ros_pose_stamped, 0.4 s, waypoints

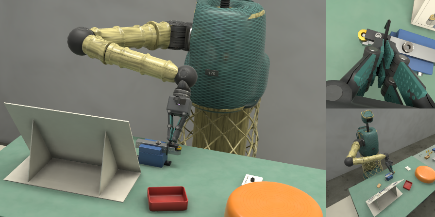R 739 -5 95, 59 2 -81, 4 -100 1, 4. Camera 2304 463 902, -87 -28 -39, -33 94 4
pose: {position: {x: 0.7389, y: -0.0051, z: 0.0950}, orientation: {x: -0.951, y: -0.020, z: -0.310, w: 0.002}}
gripper: {position: 0.0041}

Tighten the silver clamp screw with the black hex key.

pose: {position: {x: 0.7398, y: -0.0085, z: 0.1374}, orientation: {x: -0.950, y: -0.065, z: -0.306, w: 0.018}}
gripper: {position: 0.0000}
